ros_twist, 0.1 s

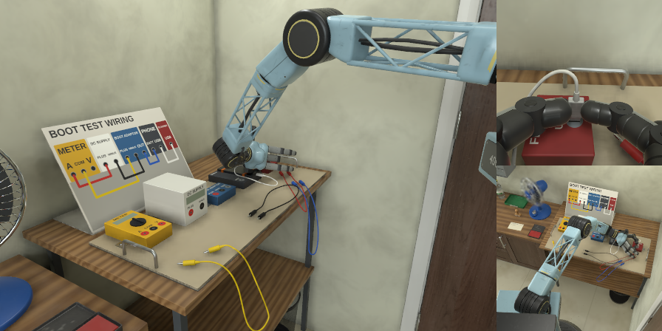R 693 -638 65, -30 -91 -30, -95 31 1, 8, tips 0 -19 159, 30 94 176, 0 12 161, -30 94 176. Base. Camera 449 605 452, 24 -92 -32, -97 -26 0

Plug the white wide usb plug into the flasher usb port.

twist: {linear: {x: 0.007, y: 0.003, z: -0.009}, angular: {x: 0.00, y: 0.00, z: 0.00}}
gripper: {position: 0.000}
thumb: {thumb_x: 0.000, thumb_y: 0.000, thumb_z: 0.000}
index: {index_x: 0.000, index_y: 0.000, index_z: 0.000}
middle: {middle_x: 0.000, middle_y: 0.000, middle_z: 0.000}
ring: {ring_x: 0.000, ring_y: 0.000, ring_z: 0.000}
cmd_vel: {linear: {x: 0.000, y: 0.000}, angular: {z: 0.00}}
